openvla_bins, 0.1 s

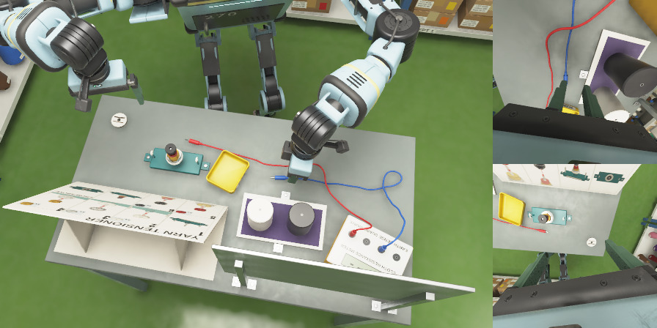R -302 -141 967, 3 38 92, -99 15 -3, 110. L 118 21 1058, -10 46 88, -19 86 -47, 30. Camera 1080, -3 -38 -92

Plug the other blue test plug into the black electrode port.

128 128 128 128 128 128 255 124 128 136 135 116 126 70
